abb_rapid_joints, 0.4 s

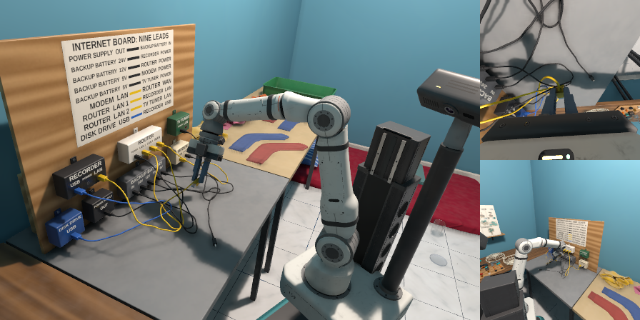R joints 71 12 98 29 77 -106, 314 -401 897, 43 23 -88, -46 89 1, 14. Torso joints 225. Base. Camera 833 341 1457, -61 -64 -47, -76 64 10
MoveAbsJ [70.6,11.5,97.9,29.4,77.2,-106.1], vmax, fine, tool0;
g_MoveTo 13.8;
Set_torso [225.3];
Set_base [0.0,0.0,0.0];

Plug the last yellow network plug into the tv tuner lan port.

MoveAbsJ [77.4,6.5,100.2,31.8,67.2,-84.0], vmax, fine, tool0;
g_MoveTo 0.0;
